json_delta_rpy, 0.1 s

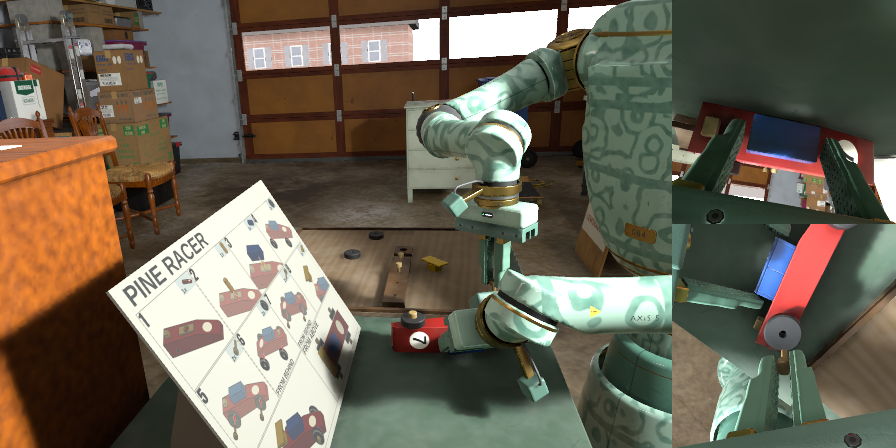R 454 -6 841, 0 1 -100, 38 -92 -1, 11. L 524 29 766, -16 -75 -64, 97 -23 2, 63. Base. Camera 939 604 1175, -34 -89 -30, -93 37 -6

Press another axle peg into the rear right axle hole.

{"right": {"position": {"x": 4.9, "y": 2.1, "z": -3.0}, "rotation": {"roll": -0.3, "pitch": -0.1, "yaw": 0.0}, "grip": 0.00}}
